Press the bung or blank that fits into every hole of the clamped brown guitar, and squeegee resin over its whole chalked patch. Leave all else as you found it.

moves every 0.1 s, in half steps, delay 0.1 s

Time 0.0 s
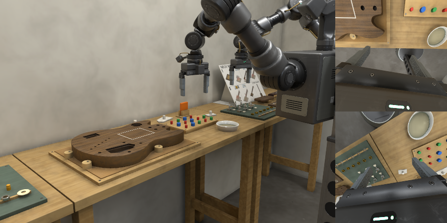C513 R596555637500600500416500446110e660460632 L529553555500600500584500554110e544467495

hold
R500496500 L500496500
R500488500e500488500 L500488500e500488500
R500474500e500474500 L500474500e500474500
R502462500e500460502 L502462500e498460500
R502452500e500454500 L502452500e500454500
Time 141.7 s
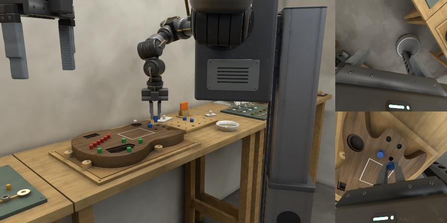C513 R487580556500600500600500499018e507485607 L454509366500600500523500597110e506422333

R500500500
hold
R500510500
R500528500
R500538500
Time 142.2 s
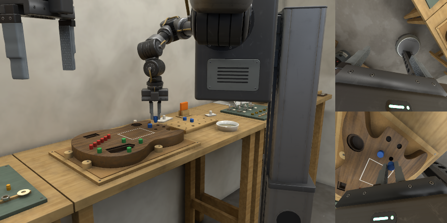C513 R487580556500600500600500499018e507485607 L454509366500600500523500597110e506422333

R500536500
R500530500
R500526500
R500524500
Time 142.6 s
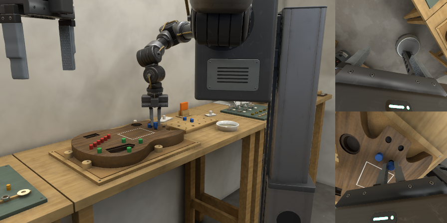C513 R487587556500600500600500500018e506491607 L454509366500600500523500597110e506422333

R501524501
R500526500
R500530500
R501532501
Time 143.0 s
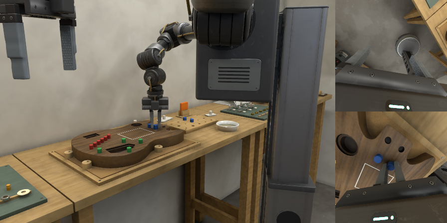C513 R487590556499600501600501500018e506492606 L455509365500600500523500597110e506422333

hold
hold
R500510500
R500500500
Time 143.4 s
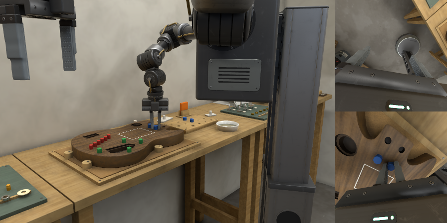C513 R487591556499600500600501500018e507493606 L455509365500600500523500597110e506422333

R500498500
R500496500499500499510
hold
hold
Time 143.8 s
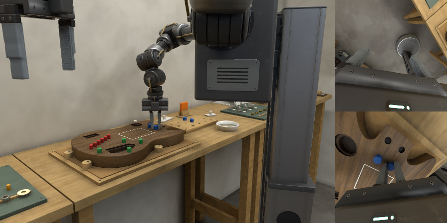C513 R487591556500600500600500500022e506493606 L454509366500600500523500597110e506422333

hold
R500498500
R500482500
R504464504
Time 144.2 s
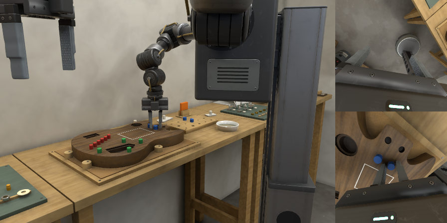C513 R487590556500600500600500500028e507493606 L454509366500600500523500597110e506422333

R521458527501500501500
R541466555501500501508e571470541
R560480583
R569490596
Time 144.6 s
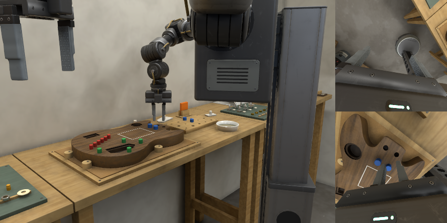C513 R492583563499600500600501500028e514488611 L454509366500600500523500597110e506422333

R573496604
R573498601
R572500599
R572500599
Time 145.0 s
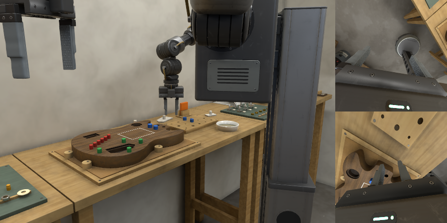C513 R506582583499600500600501500036e542487620 L454509366500600500523500597110e507423333

R570500601
R573502604
R572510602
R570518598
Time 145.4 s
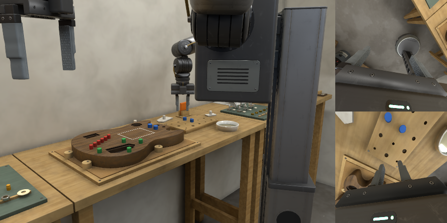C513 R520582603499600500600501500036e570490621 L454509366500600500523500597110e507423333

R560530583
R544538562e536512487
R526542538501500499500
R509536519
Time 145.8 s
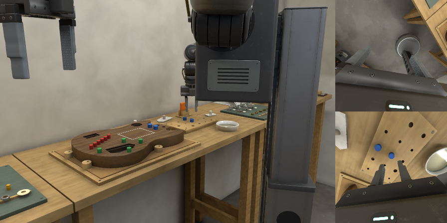C513 R531588618500600500600500500036e585491617 L455509366500600500523500597110e507423333

R504524504
R500510500500500500500
hold
hold
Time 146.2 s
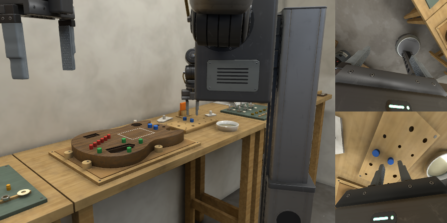C513 R532592619500600500600500499036e584492617 L454509366500600500523500597110e507423333

hold
R500512500
R497524500
R499534499
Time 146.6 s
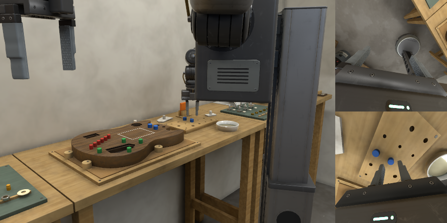C513 R532594619500600500600500499036e584492618 L454509366500600500523500597110e507423333

R500534500
R500530500
R500520500
hold
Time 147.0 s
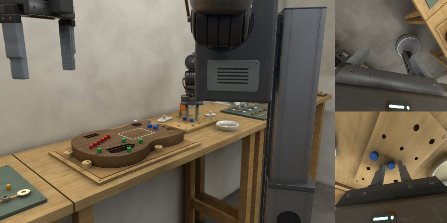C513 R531600619500600500600500500036e579492619 L454509366500600500523500597110e507423333

hold
R500500500
R500500500500500500473
hold
hold
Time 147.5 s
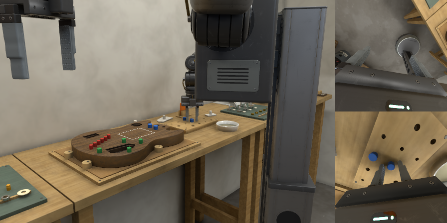C513 R531600619500600500600500499032e579492619 L454509366500600500523500597110e507423333

hold
hold
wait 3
R500484500
R500466500
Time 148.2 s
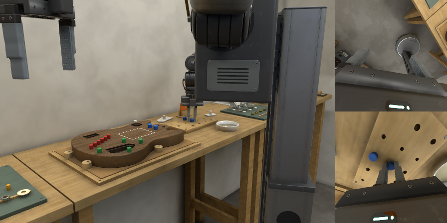C513 R531600619500600500600500500018e579492619 L454509366500600500523500597110e507423333

R497442497
R494430490
R474424470
R454428448
